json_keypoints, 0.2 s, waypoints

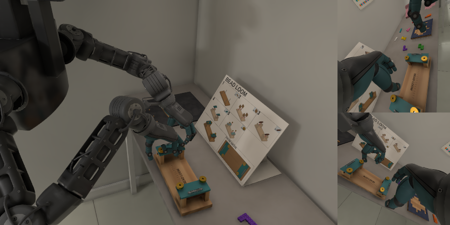R 480 -130 257, -1 -1 -100, 89 46 -1, 64, tips 15 7 124, 24 84 126, 6 87 125, -10 40 66. L 517 35 193, 0 0 -100, -96 29 0, 38, tips 15 -20 124, 24 -73 125, 6 -73 125, -10 -41 66. Base. Camera 586 -791 866, -11 82 -56, 99 14 0
{"right": {"points": [480.4, -129.1, 377.0, 442.6, -149.6, 257.3, 516.9, -110.6, 256.6], "thumb": [15.2, 6.8, 124.3], "index": [23.6, 84.4, 125.6], "middle": [6.0, 87.1, 125.4], "ring": [-10.2, 40.0, 66.4]}, "left": {"points": [516.8, 34.1, 312.7, 488.9, 42.8, 192.7, 544.5, 26.2, 192.6], "thumb": [14.6, -20.3, 124.3], "index": [23.6, -73.3, 125.2], "middle": [6.5, -73.2, 124.9], "ring": [-9.8, -40.5, 66.1]}, "base": [0.0, 0.0, 0.000]}

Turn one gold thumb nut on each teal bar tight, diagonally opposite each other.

{"right": {"points": [526.4, -103.1, 337.0, 509.0, -130.2, 217.0, 544.1, -76.7, 216.9], "thumb": [15.1, 17.7, 124.4], "index": [23.6, 73.7, 125.7], "middle": [6.0, 75.2, 125.4], "ring": [-10.2, 40.0, 66.3]}, "left": {"points": [461.9, 66.6, 272.7, 432.9, 63.7, 152.7, 490.5, 70.8, 152.6], "thumb": [14.7, -20.1, 124.3], "middle": [6.4, -73.2, 124.6], "ring": [-9.8, -40.2, 65.6]}, "base": [0.0, 0.1, 0.000]}
